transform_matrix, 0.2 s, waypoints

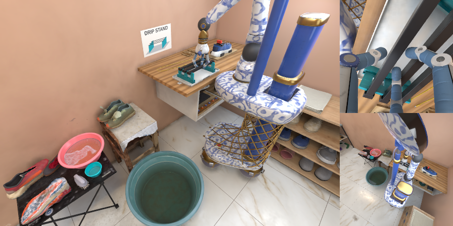R 313 155 930, -1 0 -100, 100 -1 -1, 36, tips 0 -26 146, 22 13 146, -22 13 147. Base. Camera -352 1008 1409, 59 -49 -64, -67 -74 -5
matrix: 0.012 1.000 -0.006 0.313 1.000 -0.012 0.002 0.155 0.002 -0.006 -1.000 0.930; gripper: 0.036; thumb: 0.000 -0.026 0.146; index: 0.022 0.013 0.146; middle: -0.022 0.013 0.147
base: 0.000 0.000 0.000

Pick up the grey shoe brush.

matrix: 0.012 1.000 -0.006 0.313 1.000 -0.012 0.003 0.155 0.003 -0.006 -1.000 0.940; gripper: 0.049; thumb: 0.000 -0.033 0.146; index: 0.028 0.016 0.146; middle: -0.028 0.016 0.147
